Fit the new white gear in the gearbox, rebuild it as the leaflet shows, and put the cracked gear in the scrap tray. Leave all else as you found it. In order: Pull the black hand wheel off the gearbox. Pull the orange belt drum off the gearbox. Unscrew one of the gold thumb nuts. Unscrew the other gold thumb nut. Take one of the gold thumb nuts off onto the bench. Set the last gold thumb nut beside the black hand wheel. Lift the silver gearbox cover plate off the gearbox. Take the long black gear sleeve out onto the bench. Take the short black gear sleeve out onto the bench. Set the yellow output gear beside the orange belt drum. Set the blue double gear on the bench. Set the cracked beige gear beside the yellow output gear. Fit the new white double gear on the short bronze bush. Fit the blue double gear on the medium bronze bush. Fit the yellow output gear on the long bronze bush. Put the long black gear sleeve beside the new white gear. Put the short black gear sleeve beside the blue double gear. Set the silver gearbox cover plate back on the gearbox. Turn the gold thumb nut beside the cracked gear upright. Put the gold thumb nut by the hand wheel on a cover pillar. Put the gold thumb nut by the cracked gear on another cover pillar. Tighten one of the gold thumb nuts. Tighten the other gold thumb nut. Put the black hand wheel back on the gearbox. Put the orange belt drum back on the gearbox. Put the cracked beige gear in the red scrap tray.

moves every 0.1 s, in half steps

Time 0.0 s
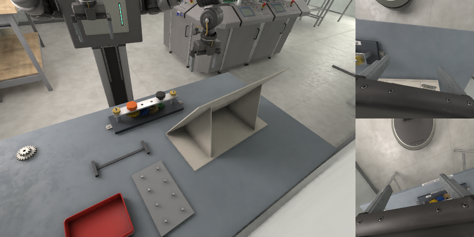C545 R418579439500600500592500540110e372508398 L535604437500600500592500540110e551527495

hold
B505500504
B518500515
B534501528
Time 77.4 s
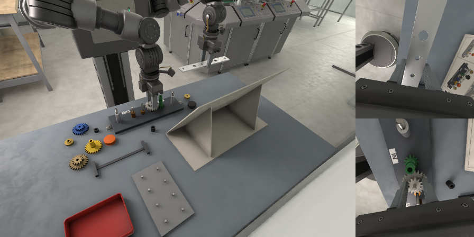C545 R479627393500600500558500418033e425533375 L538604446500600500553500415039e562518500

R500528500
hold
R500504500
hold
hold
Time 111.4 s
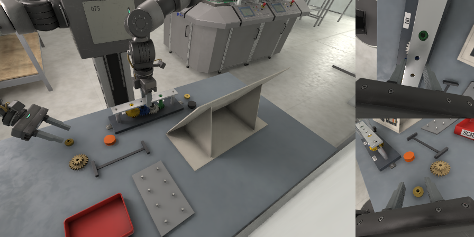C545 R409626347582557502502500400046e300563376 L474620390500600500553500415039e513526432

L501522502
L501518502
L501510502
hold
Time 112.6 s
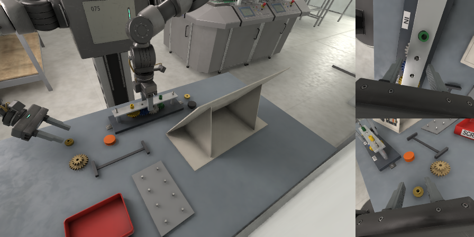C545 R409626347582557502502500400046e300563376 L474624391500600500553500415056e513529431

R500506500500502500500 L501464502
R500510500500504500500 L507456504500496500500
R500510500500504500500 L516458512500492500497
R500510500500504500500 L540470530500482500507e541474532
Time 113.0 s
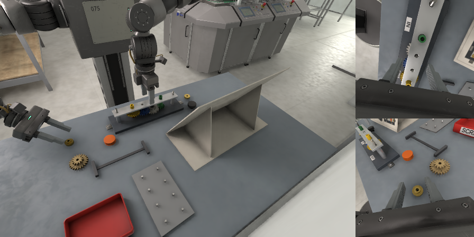C545 R408628347582557500500500400046e300563376 L476616392501600500556500417056e515524433

R502508501500504500503 L562480546500472500504e563482542
R502508501500504500500 L580488559501462502500e581490555
R502508501500504500495 L590492565501456502504e588496564
R500510500500504500500 L596496569500454500500e588500570
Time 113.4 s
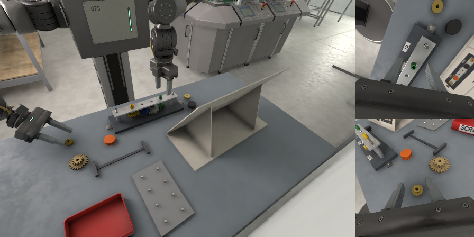C545 R409630347582557498497500400049e301564376 L493613404500600499577500436053e530521444

R500508500500504500500 L593500568502456499490e582502573
R498510501500504500500 L591512569502456499500e579512575
R498510501500504500500 L588526565502456499500e574522572
R500510500 L580544559500462500495e564534562
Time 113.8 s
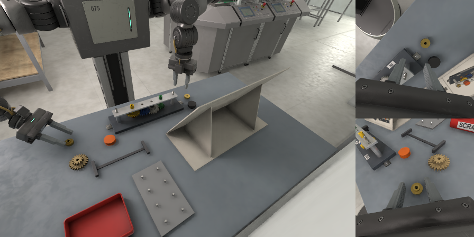C545 R408632347582557496494500400044e301564376 L511617418500600500593500463043e547523460

R502508499500504500500 L566552547500468500500
R499510498500504500503 L540552530500480500500
R498510499500504500500 L519544515
R498514499 L506526505502498499500
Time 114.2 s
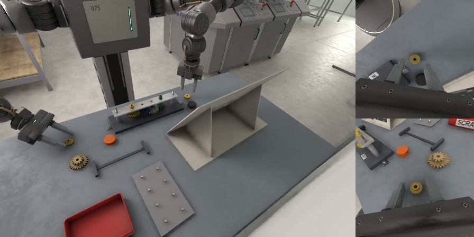C545 R408634347582557494492500400047e301565376 L519627424500600500597500474046e555531466

R500516500500500500470
hold
L500500500
R500500500
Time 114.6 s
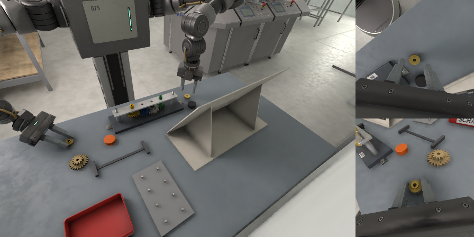C545 R409635347582558494492500400029e301565375 L519627424500600501597500474046e555532466

hold
hold
R502488501501500518500
R502478501503500539500
R504482501504500561500e568450442 Le500502500
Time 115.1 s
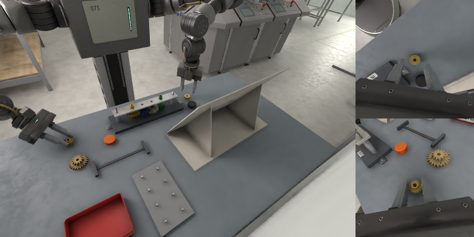C545 R409634347577564494492501400029e304563373 L519627423500600501597500474046e555532466

R502494501507500579500
R501500498507500594500
R499504496507500600500
R497502497506500605500e759422431
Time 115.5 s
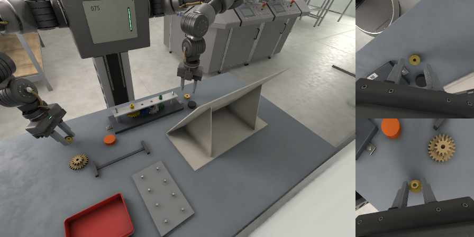C545 R409634347524597500492502400029e334549355 L519627423500600501597500474046e555532466

R496500499506500605500e776436466
R497502503504498599500e779452504
R499504502504498589500e762470539
R500506500502500564500
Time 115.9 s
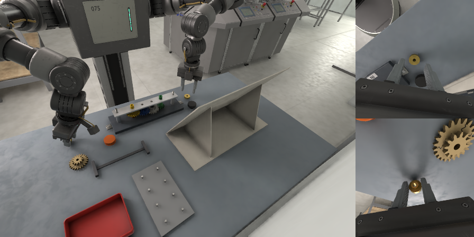C545 R408635347458590504492501400029e388539354 L519627423500600501597500474046e555532466

R499506498501500537500
R496508499501500516500
hold
hold
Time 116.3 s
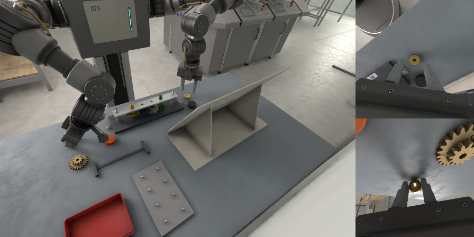C545 R408635347443582505492500400029e403541359 L519627423500600501597500474046e555532466

hold
Re506490505
R498502501500500500515
hold
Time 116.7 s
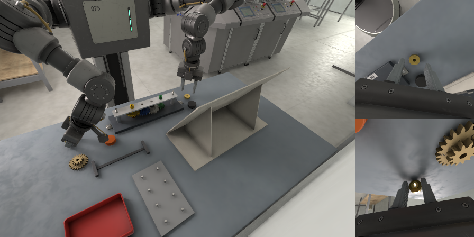C545 R408635347443582505492500400029e404540359 L519627424500600501597500474046e555532466

hold
hold
R502498499499500496500
R502490499498500480500e455464490
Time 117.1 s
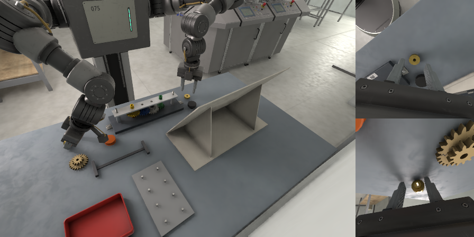C545 R408636347443582505492500400044e403540359 L519627423500600501597500474046e555532466

R502482499496500459500
R498486499495500435500
R496494501495500414500
R496498501494500402500
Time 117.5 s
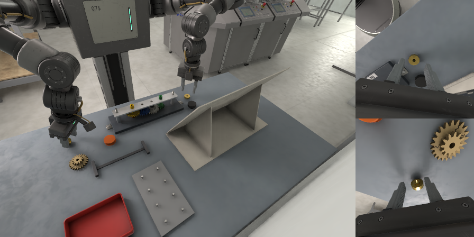C545 R408634347481598502493500400044e372531354 L519627424500600500597501474046e555532466

R500498500493502400500
R501498502492502398500
R501496502494500397500
R496492501492500398500
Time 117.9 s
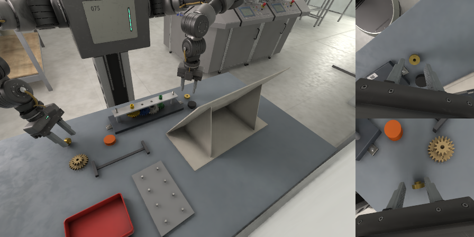C545 R409633347549587497492501400044e319548362 L519627423500600501597500474046e555532466

R493496498492502417500
R493502496493502442500
R499506496497500468500
R499504498
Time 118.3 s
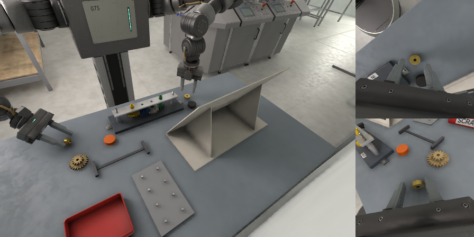C545 R408633347581558494492500400044e302561375 L519627424500600500597500474046e555532466

hold
hold
hold
hold
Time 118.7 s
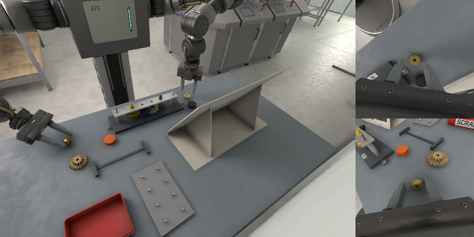C545 R407633347582557494492500400044e301561375 L519627424500600501597500474046e555532466

R499506496
R498510492500500500473
R496508495
R497504497
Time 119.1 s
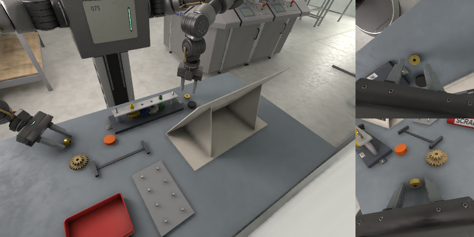C545 R407635346582557494492500400042e302562375 L519627423500600501597500474046e555532466

hold
hold
hold
hold
hold
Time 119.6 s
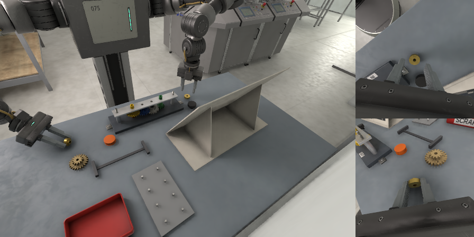C545 R407635346582557494492500400027e302562375 L519627423500600501597500474046e555532466

R502494501501500518500
R502490501503500539500
R502492501504500563500
R501498502506500584500
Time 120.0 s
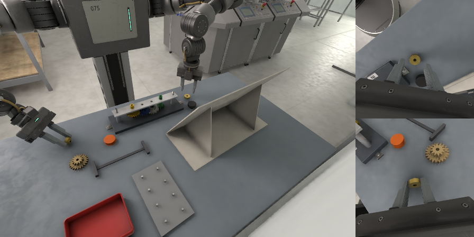C545 R407634346560580496492501400027e308556370 L519627424500600501597500474046e555532466

R499498498506498596500
R499498496507500600500
R497496497506500603500
R496494499505500601500
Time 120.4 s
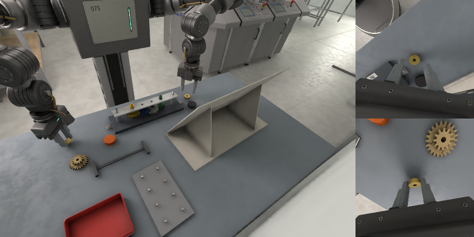C545 R406634346496600501492501400027e348538353 L519627423500600501597500474046e555532466

R496496501506500596500e773466506
R499504502505500588500
R502508501504500561500e689516539
R503512503502500535500e617516534
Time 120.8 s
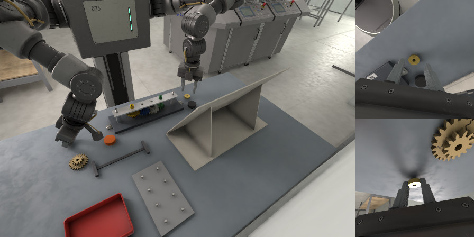C545 R406635346449586505492501400027e396537357 L519627423500600501597500474046e555532466

R498506499500500515500
hold
hold
hold
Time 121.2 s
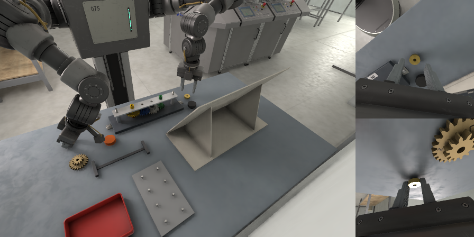C545 R406635346444583505492500400027e402537359 L519627423500600501597500474046e555532466

hold
R501500502500500500517
hold
hold
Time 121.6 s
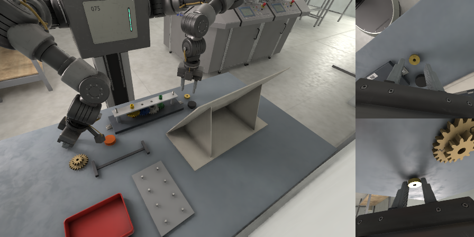C545 R406636346444583505492500400037e402537359 L519627423500600501597500474046e555532466

hold
hold
hold
R498494499498498494500
R498482499498496480500
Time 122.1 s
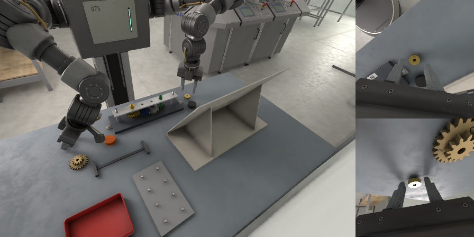C545 R406635346445583504492500400044e401537359 L519627423500600501597500474046e555532466

R497476497499482469500
R499480496502460464500
R501488496506432463504
R503492497511410461500e376486485
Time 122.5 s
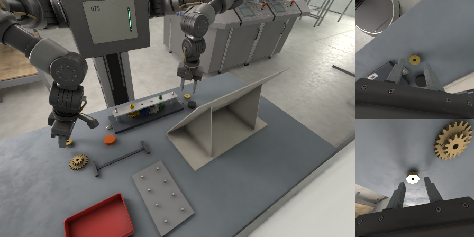C545 R406632345466594494519501402044e383527356 L519627423500600501597500474046e555532466

R504494501518398461500e359516482
R502494501523398466500e362532487
R499496502523412472500
R499496502520434482500
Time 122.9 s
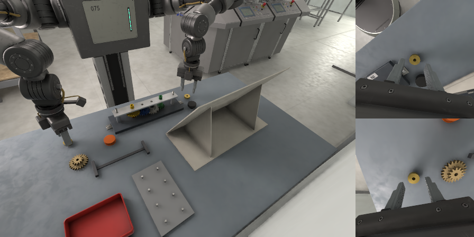C545 R406630345493600493573501432048e357531354 L519627423500600501597500474046e555532466

R501496504512460490500
R503496503505482496500
R501498502502496499503
hold
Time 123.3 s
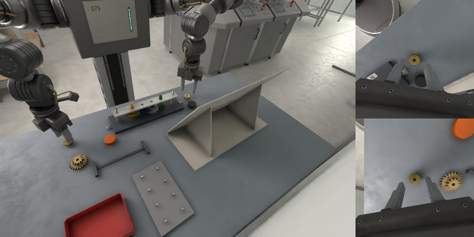C545 R407630346500600500588500452051e353532354 L519627424500600501597500474046e555532466

R498500499500502500495
R500500500
hold
hold
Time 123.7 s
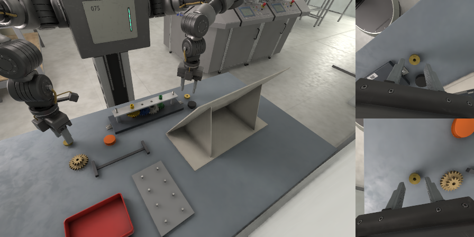C545 R406630346500600500588500452046e353532354 L519627423500600501597500474046e555532466

hold
hold
R501510502 L500508500500500500503
R501520502501500502496e507518494 L500520500498500501496
R501524502e504524493 L499534498
